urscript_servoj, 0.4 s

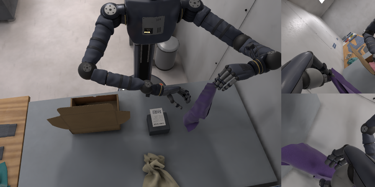R joints 73 30 -97 103 -10 -3 3, 537 109 225, 79 55 -26, -57 82 0, 36, tips 15 21 124, 21 72 125, 4 72 125, -13 73 121, -28 75 109. L joints 78 44 -40 73 127 -78 -54, 586 180 497, 16 -60 -79, -4 79 -61, 0, tips 11 -49 123, 22 -49 125, 2 -50 126, -12 -47 121, -28 -49 109. Torso joints 798. Base. Camera 986 -212 1196, -49 9 -87, 14 99 3
servoj([1.2812, 0.5158, -1.7011, 1.7919, -0.1820, -0.0527, 0.0456]) # right
rq_move(160) # right
set_thumb([0.015, 0.021, 0.124]) # right
set_index([0.021, 0.072, 0.125]) # right
set_middle([0.004, 0.072, 0.125]) # right
set_ring([-0.013, 0.073, 0.121]) # right
set_little([-0.028, 0.075, 0.109]) # right
servoj([1.3665, 0.7594, -0.7013, 1.2810, 2.2205, -1.3649, -0.9368]) # left
rq_move(255) # left
set_thumb([0.011, -0.049, 0.123]) # left
set_index([0.022, -0.049, 0.125]) # left
set_middle([0.002, -0.050, 0.126]) # left
set_ring([-0.012, -0.047, 0.121]) # left
set_little([-0.028, -0.049, 0.109]) # left
set_torso([0.798])
set_base([0.000, 0.000, 0.0000])

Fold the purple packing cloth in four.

servoj([1.2851, 0.4921, -1.6970, 1.7449, -0.1764, -0.0286, 0.0496]) # right
set_thumb([0.020, -0.081, 0.106]) # left
set_index([0.019, -0.029, 0.116]) # left
set_middle([0.005, -0.039, 0.120]) # left
set_base([0.000, 0.000, 0.0004])
